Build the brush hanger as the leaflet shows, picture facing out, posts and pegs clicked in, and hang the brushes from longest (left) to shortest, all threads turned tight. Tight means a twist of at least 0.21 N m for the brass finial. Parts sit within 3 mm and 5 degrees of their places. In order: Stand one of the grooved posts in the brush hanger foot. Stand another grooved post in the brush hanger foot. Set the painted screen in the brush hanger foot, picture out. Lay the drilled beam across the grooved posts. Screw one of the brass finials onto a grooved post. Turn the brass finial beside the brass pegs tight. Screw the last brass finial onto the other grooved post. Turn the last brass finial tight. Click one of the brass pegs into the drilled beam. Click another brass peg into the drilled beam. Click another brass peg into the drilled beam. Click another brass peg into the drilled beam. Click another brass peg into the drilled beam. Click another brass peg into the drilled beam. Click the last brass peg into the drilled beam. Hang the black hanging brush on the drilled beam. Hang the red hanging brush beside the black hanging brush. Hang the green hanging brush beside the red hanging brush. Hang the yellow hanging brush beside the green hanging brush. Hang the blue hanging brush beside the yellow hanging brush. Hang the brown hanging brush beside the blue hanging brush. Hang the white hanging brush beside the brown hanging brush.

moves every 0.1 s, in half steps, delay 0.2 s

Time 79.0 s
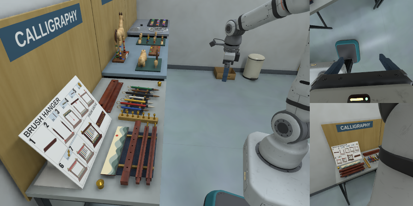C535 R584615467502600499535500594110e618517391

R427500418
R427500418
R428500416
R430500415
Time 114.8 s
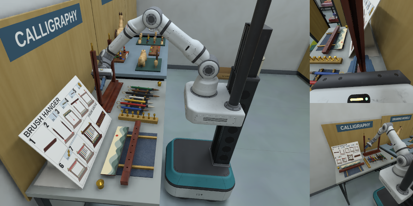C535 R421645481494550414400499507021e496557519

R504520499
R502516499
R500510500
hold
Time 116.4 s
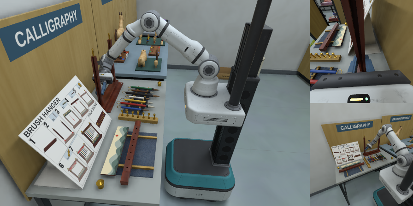C535 R421652481494550413400500507021e493561520

hold
R501498497502500499540
R501498497502500499540
R501498497502500499540
R501498497502500499540
R500500500500500500537
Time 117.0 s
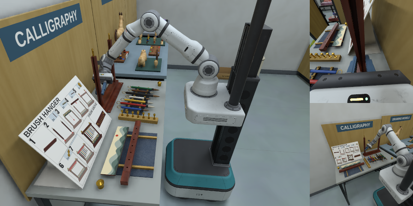C535 R421652481494550414400500507037e493561519

hold
hold
hold
hold
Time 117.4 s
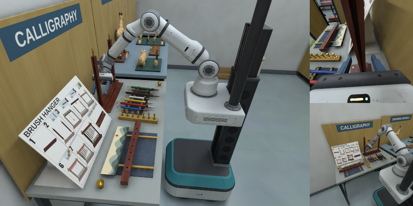C535 R421652481494550414400500507068e493561519

hold
R501494508
R503486523
R501470536
R503452544504500499500
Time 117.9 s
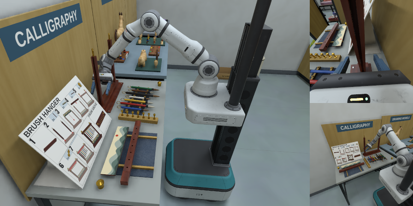C535 R421652482494550414400500507074e494560520

R502430532507498497500
R502410510514496497500
R499396487517496495500
R499390477522498496500
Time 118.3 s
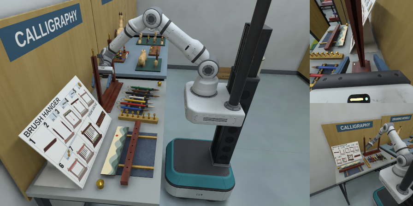C535 R422641489495553415400501506074e499553521

R500390472524498495500
R500390472526498496500
R501396465528500495500
R501404459533500496500
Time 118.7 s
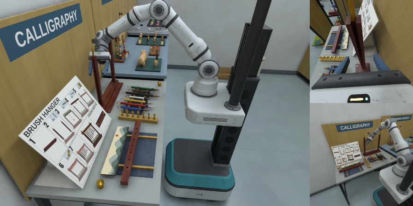C535 R422619485499566425400504505074e508542514

R501422448535500497500
R502446441538498498500
R504474434539498495500
R508498428541498494500
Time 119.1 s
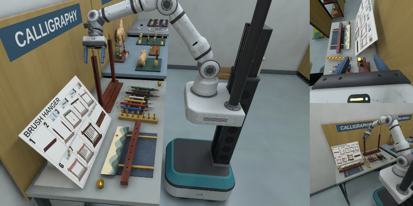C535 R422601476500581442400505506074e514537505

R511522425541498494500
R516540422541498494500
R520554421540500493500
R524566419540500493500
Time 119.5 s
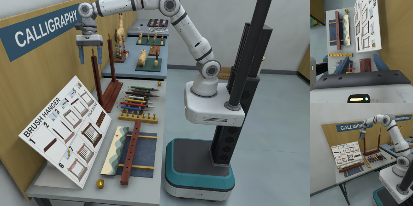C535 R424602461504594467400506506074e513538493

R528570420538498493500
R532574423536498494500
R534576424537498496500
R535578426535498497500
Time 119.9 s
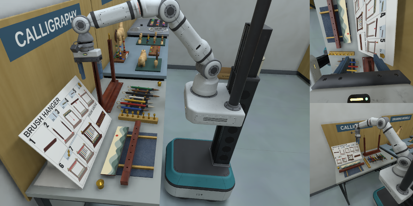C535 R430617444509600497401509508074e510544479

R538578427535498497500
R539578431533498497500
R542580432532498500500
R544578433532498500500
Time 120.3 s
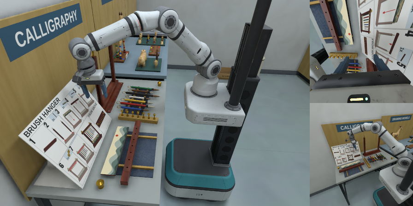C535 R436631431511598519401509509074e508554463

R547578434531498503500
R548580436531498503500
R551580439531496503500
R552578441529496503500
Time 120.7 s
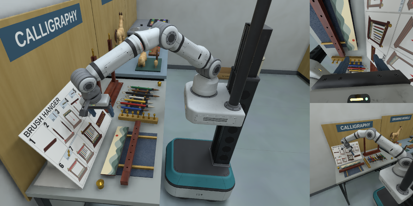C535 R446649416509590543401505510074e508567448

R548572448526496505500
R542558460521498504500
R530540473514498503500
R514518486507498501500
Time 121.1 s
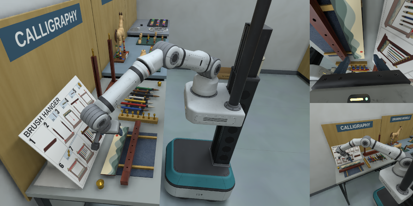C535 R455662406506581558400501508074e511582435

hold
hold
hold
R499512498
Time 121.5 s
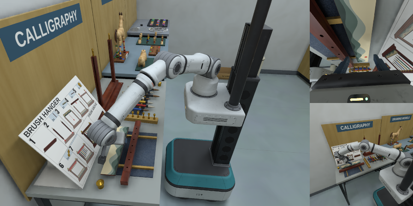C535 R457665403504579562400500507074e512585432

R499526496
R500538496
R501540497
R502536499
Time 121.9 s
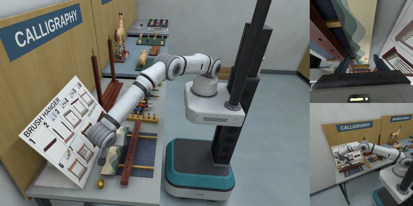C535 R457670403505579562400500507074e511588432

R500528500
R500516500
hold
R500500500
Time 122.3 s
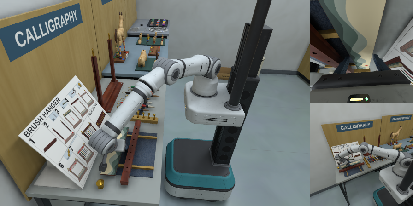C535 R457676403505579562400500507074e510592431

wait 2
R500500500500500500460
R500500500500500500460
R500500500500500500460
R500500500500500500460
R500500500500500500490
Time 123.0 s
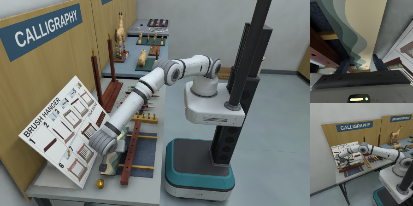C535 R457676403505579562400500507060e510592431

R500500500500500500490
R500490500500500500490
R500474500
R498450505501502502500
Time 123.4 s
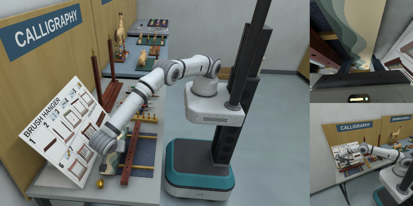C535 R457675403505579562400500507059e510592431

R493430516500502506500
R484420536504502516500
R477422561508502525500
R470430581509504533500
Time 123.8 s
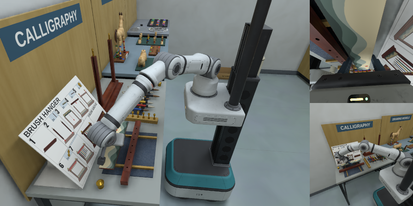C535 R455661407500578563401493508059e512582434

R466434593510504537500
R468434599509502539500
R471436600509502539500
R474434601507502540500
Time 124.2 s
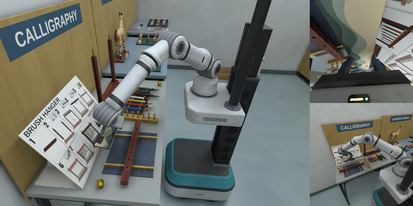C535 R449650423484573567405471509059e515563443

R474436601507500540500
R474436603507500538500
R478436601507500538500
R478434601505500539500
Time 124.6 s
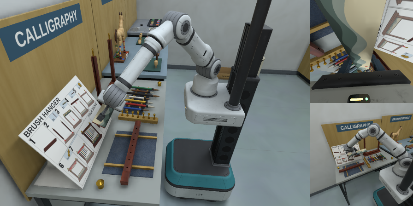C535 R444637444466563570416446508059e521548455

R480434601505498539500
R482434602505498539500
R485436603505498539500
R487436602504498537500
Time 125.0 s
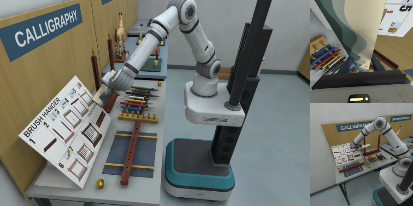C535 R439623467448547571437423505059e526537467

R487436602502498538500
R489434601502498538500
R491434601502496538500
R492434600502496538500
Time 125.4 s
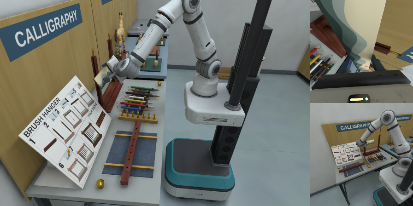C535 R436610487437531571459409503059e532529479

R495434601502496538500
R496432598502496538500
R498432598502496538500
R492440587503496533500
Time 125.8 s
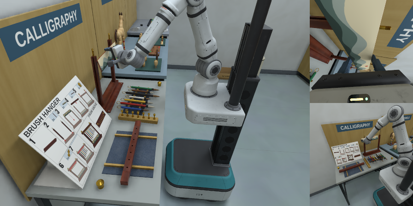C535 R435596507428512569484401501059e538524489

R481454570501496525500
R471470546500498517500
R464484523
R471496507
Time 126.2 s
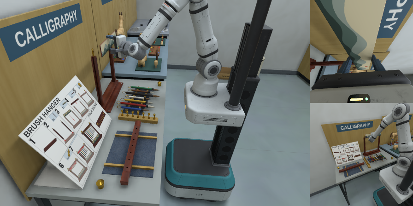C535 R431588520426500567500400501059e540523496

R483500500
hold
hold
hold
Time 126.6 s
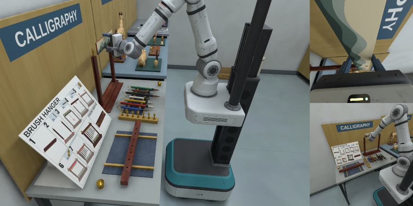C535 R428588521426500567500400500059e537524496

R492498501
R484498502503498501500
R477500503
R477502501
R485506500
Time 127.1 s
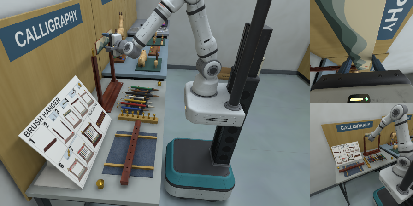C535 R426588521425499567501400499059e535525496

R491510499
R498512501
R500510500
hold
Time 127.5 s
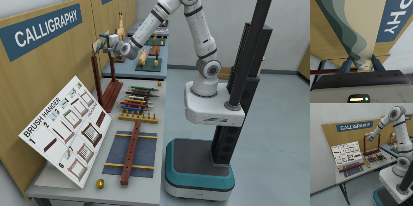C535 R423589521425499567501400499059e533526495

hold
hold
R496498501
R494496502
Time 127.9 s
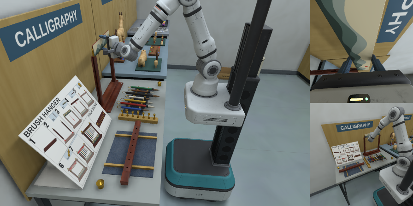C535 R423590521425498566501400498059e532526495

R496494501
R503496501
R506498500498500501500
R508500499
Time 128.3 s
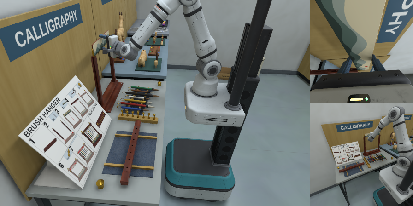C535 R423590521425499566500400499059e533526495

R503502501
R498504501
hold
hold
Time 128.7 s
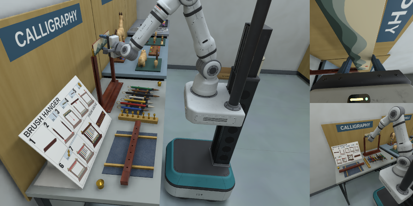C535 R423590521426498567501400499059e532526495

hold
R500498506
R499496509
R500496504
R498498501
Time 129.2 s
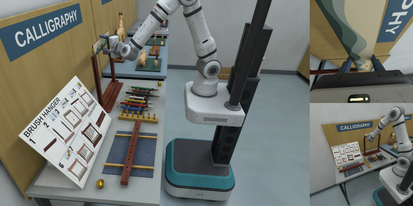C535 R423590521425499567500400499059e533526495

R499498496
R500498494
R499500498
R501504504
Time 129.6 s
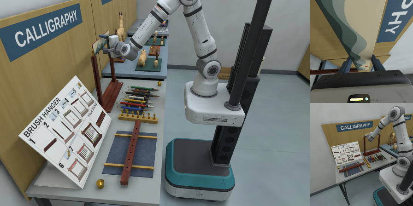C535 R423590521425499567500400500059e533526495

hold
hold
hold
R499524503
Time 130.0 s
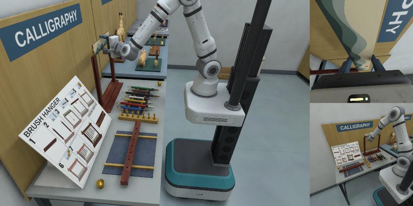C535 R423590521425499566501400500059e532526495

R499550503
R498580501
R501592502
R501602502
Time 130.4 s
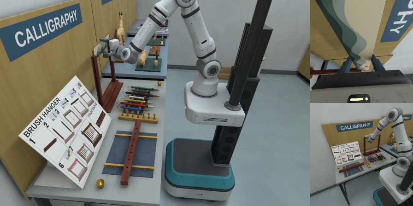C535 R423601521425499566501400499059e527529494

R499602503
R499602503
R501600502
R501602502
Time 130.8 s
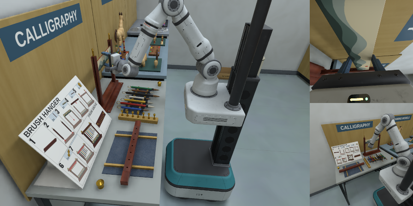C535 R423622521425499566501400499059e512539491

R499600503
R499598503
R499592503
R499576503
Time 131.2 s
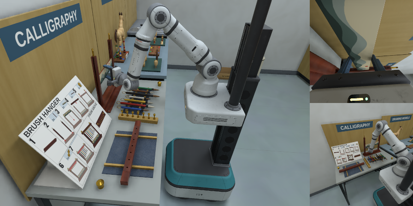C535 R423641521425499566501400499059e499553489

R501554502
R501530502
hold
hold
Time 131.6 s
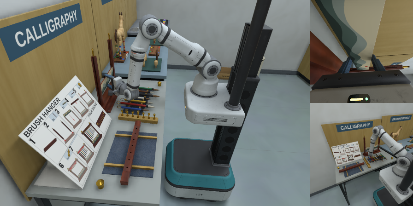C535 R423651521425499566501400499059e492562487

hold
R499498503500502500540
R499498503500502500540
R501498502500500500540
R500496500500500500540
